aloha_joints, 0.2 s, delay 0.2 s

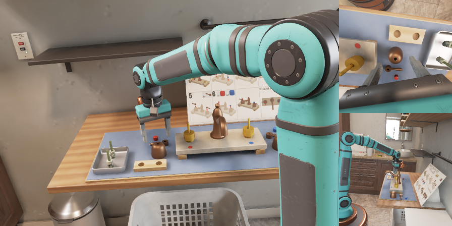R joints -26 2 109 0 69 14, 596 260 851, 0 -1 -100, -21 98 0, 74. Camera -289 292 1364, 90 -9 -44, -14 -99 -9
[-0.455, 0.034, 1.906, -0.005, 1.201, 0.248, 0.67]

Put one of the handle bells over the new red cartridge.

[-0.453, 0.039, 1.915, -0.005, 1.187, 0.247, 0.67]
